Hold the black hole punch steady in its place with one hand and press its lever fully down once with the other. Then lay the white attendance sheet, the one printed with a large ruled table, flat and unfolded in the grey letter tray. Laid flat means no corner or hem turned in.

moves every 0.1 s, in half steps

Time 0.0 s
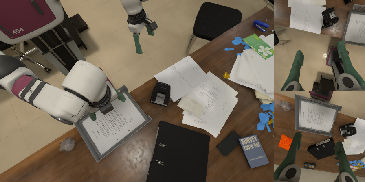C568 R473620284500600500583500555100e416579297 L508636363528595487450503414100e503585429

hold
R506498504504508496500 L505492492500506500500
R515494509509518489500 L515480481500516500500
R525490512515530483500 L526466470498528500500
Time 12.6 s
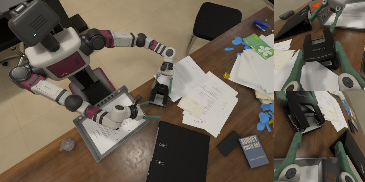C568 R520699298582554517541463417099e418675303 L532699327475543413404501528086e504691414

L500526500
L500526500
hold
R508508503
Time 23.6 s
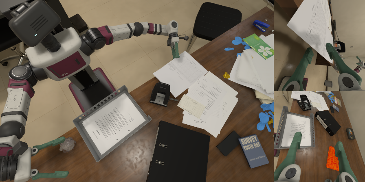C568 R436634245578561516535479409100e371647266 L563707387510531405503405469040e498686432

L502502468
L503500482
hold
hold
L500498502500500500460
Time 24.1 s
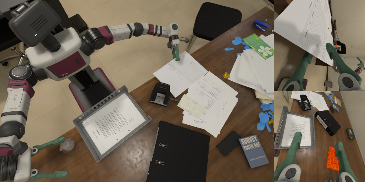C568 R436634245578561516535479409100e371647266 L564707383510531405503405469040e498687432

hold
L500500500
hold
hold
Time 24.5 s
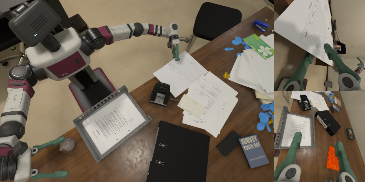C568 R436634245578561516535479409100e371647266 L564707384510531405503405469026e498687432

hold
hold
hold
hold
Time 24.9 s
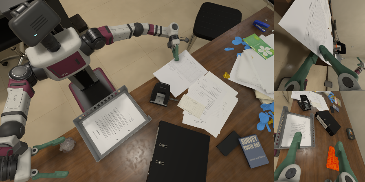C568 R436634245578561516535479409100e371647266 L564707384510531405503405469002e498687432

hold
hold
hold
hold
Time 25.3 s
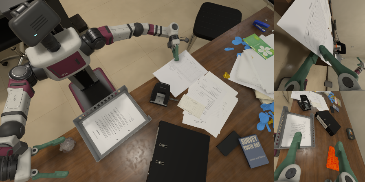C568 R436634245578561516535479409100e371647266 L564707384510531405503405469001e498687432

L502478496
L503454492
L505440490
L507436487502500500500
